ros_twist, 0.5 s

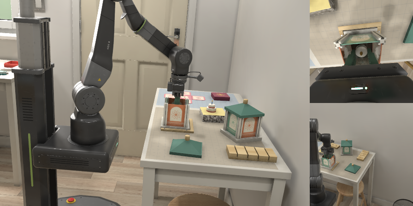R 419 85 76, 0 0 -100, -2 -100 0, 36. Base. Camera 377 -1236 517, -4 95 -30, 100 6 6

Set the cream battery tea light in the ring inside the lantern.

twist: {linear: {x: 0.001, y: 0.000, z: -0.048}, angular: {x: 0.00, y: 0.00, z: 0.00}}
gripper: {position: 0.031}
cmd_vel: {linear: {x: 0.000, y: 0.000}, angular: {z: 0.000}}
